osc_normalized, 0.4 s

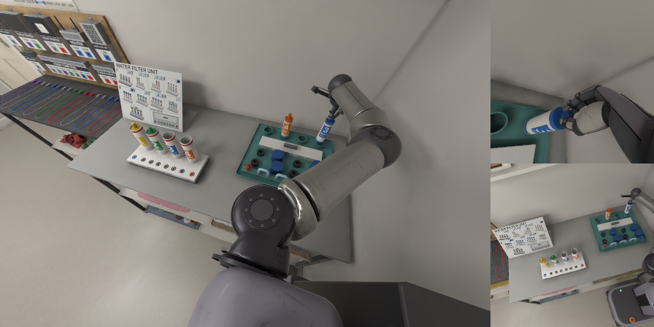R -102 -748 200, 1 0 -100, -59 -81 0, 8, tips 13 29 104, 20 48 105, 5 51 105, -8 36 48. Base. Head -71 54. Camera 71 -72 667, 19 -55 -82, -95 -32 0

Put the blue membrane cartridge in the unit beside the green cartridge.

[0.484, 0.232, 0.152, -0.005, 0.002, 0.178, 1.00, 0.000, 0.000, 0.000, 0.000, 0.000, 0.000, 0.000, 0.000, 0.000, 0.000, 0.000, 0.000, 0.000, 0.000, 0.000, 0.000, 0.000]
